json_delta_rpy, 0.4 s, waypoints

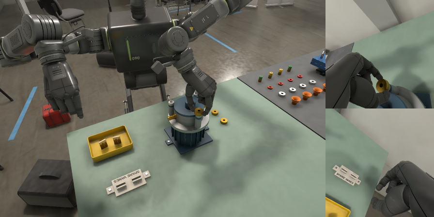R 565 -221 1048, 0 1 -100, 97 26 0, 7, tips 15 31 124, 15 63 125, 6 44 74, -10 40 66, -22 39 60. L 560 126 979, 0 0 -100, -72 -69 0, 12, tips 17 -27 124, 15 -66 125, 6 -44 68, -9 -40 61, -21 -40 54. Base. Camera 1037 -51 1417, -76 10 -65, 17 98 -5

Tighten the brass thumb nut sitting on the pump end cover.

{"right": {"position": {"x": -0.1, "y": -0.1, "z": 0.3}, "rotation": {"roll": -0.1, "pitch": 0.0, "yaw": 0.0}, "grip": 0.08, "thumb": {"thumb_x": -0.6, "thumb_y": 0.2, "thumb_z": 0.5}, "index": {"index_x": 0.0, "index_y": -0.1, "index_z": -0.5}, "middle": {"middle_x": -0.3, "middle_y": -0.7, "middle_z": -0.7}, "ring": {"ring_x": 0.0, "ring_y": 0.0, "ring_z": 0.1}, "little": {"little_x": 0.3, "little_y": 0.0, "little_z": 0.2}}, "left": {"position": {"x": -0.5, "y": 0.4, "z": -0.1}, "rotation": {"roll": -0.2, "pitch": 0.0, "yaw": -51.2}, "grip": 0.00, "thumb": {"thumb_x": -2.0, "thumb_y": -10.9, "thumb_z": -3.0}, "index": {"index_x": 1.4, "index_y": 10.1, "index_z": -2.4}, "middle": {"middle_x": 0.0, "middle_y": 0.0, "middle_z": -3.5}, "ring": {"ring_x": -0.2, "ring_y": -1.0, "ring_z": -3.5}, "little": {"little_x": -0.1, "little_y": -1.0, "little_z": -2.4}}}
